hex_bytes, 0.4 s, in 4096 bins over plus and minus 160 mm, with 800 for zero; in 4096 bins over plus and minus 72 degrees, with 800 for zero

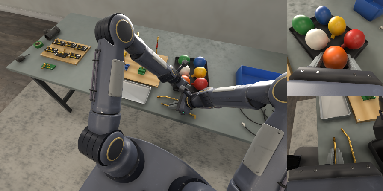R 152 674 356, -55 80 24, 40 0 92, 6. L 238 649 507, 59 72 36, 53 -1 -85, 73. Camera 690, 0 85 53, 100 0 0

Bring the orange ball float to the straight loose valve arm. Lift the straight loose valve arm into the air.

8118017E4800800800FFF8158027EA7FB8008046D2
